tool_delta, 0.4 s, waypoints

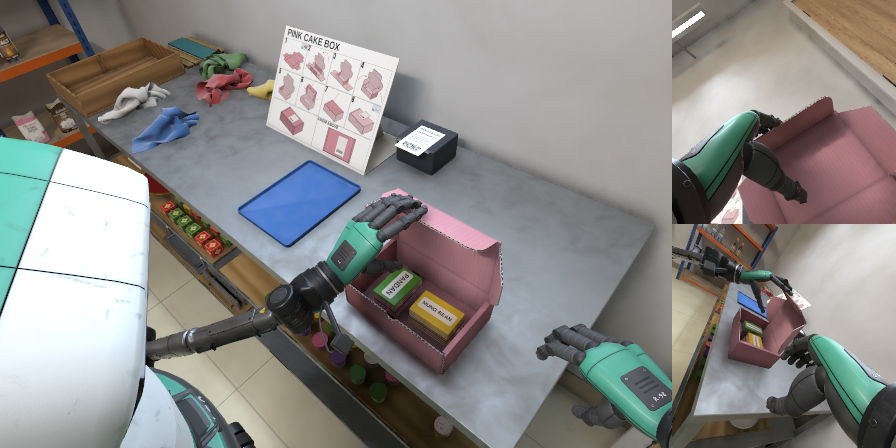R 242 559 240, -16 90 40, -34 -43 84, 62, tips 15 8 124, 21 85 125, 4 86 126, -12 86 121, -28 88 110. L 66 520 472, 78 36 51, -31 93 -19, 96, tips 15 12 123, 21 -108 123, 4 -106 125, -13 -107 122, -28 -104 102. Base. Camera 1510, -7 71 70, 99 10 0

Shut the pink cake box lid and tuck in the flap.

R498500501500500500501t500500500i500500500m500500500r500500500l500499500 L498534508498500500500t500500500i500514504m500500500r500500500l499500500 B500500500
